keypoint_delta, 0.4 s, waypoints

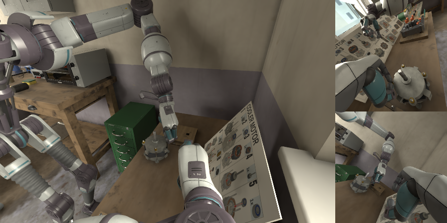R 46 365 294, 7 82 56, 10 -57 82, 19, tips 24 31 133, 25 86 135, 8 54 93. L -17 458 529, -1 100 0, -34 0 94, 0, tips 24 -45 133, 27 -69 136, 9 -55 84. Base. Camera 535, -2 51 86, 100 4 0

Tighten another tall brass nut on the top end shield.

R500500501t500499500i500500500m500501500 L501501500504500502498500500t501493497i501507496m500499496 B500500500
